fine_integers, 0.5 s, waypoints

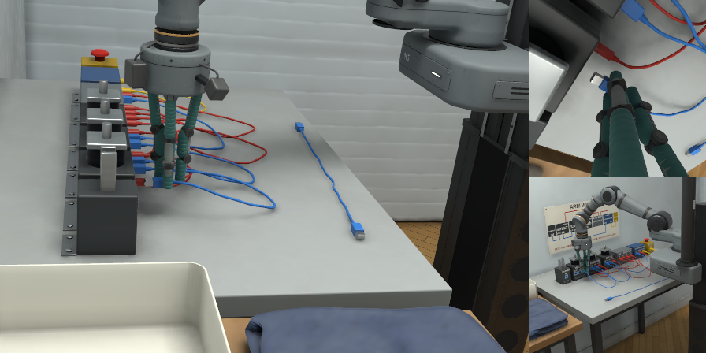R 623 210 68, -1 0 -100, -21 -98 0, 20. Base. Camera 751 1243 495, -24 -90 -37, -97 22 10
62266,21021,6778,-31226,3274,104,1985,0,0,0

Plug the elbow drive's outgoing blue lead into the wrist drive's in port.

62761,21144,5478,-31151,3540,-13,1513,3,3,1
